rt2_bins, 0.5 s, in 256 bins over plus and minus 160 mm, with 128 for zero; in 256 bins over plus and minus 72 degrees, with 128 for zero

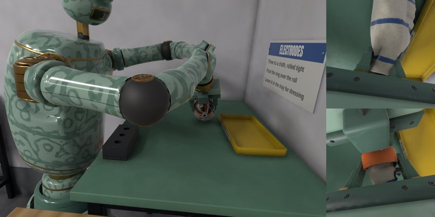R 551 2 961, 17 60 -79, 99 -10 14, 66. L 555 41 943, 5 -17 -99, 99 -8 6, 34. Base. Camera 446 -752 1184, -5 95 -30, 100 6 3

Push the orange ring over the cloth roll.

0 192 100 132 127 119 132 134 191 102 132 127 120 133 198 128 128 128
